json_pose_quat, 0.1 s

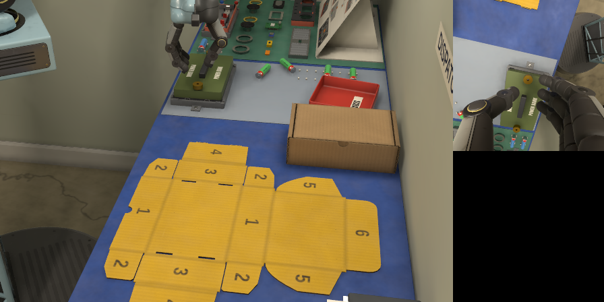R 514 -68 944, 0 0 -100, -91 41 0, 35, tips 0 -30 176, 30 28 178, 0 28 178, -30 28 178. Base. Camera 14 -1348 1610, 34 75 -57, 91 -41 0
{"arm": {"position": [0.514, -0.068, 0.944], "rotation": [0.001, -0.545, 0.839, 0.001], "gripper": 0.035, "thumb": [0.000, -0.030, 0.176], "index": [0.030, 0.028, 0.178], "middle": [0.000, 0.028, 0.178], "ring": [-0.030, 0.028, 0.178]}, "base": [0.000, 0.000, 0.000]}

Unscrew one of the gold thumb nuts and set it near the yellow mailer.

{"arm": {"position": [0.513, -0.069, 0.936], "gripper": 0.036, "index": [0.030, 0.029, 0.178], "middle": [0.000, 0.029, 0.178], "ring": [-0.030, 0.029, 0.178]}}
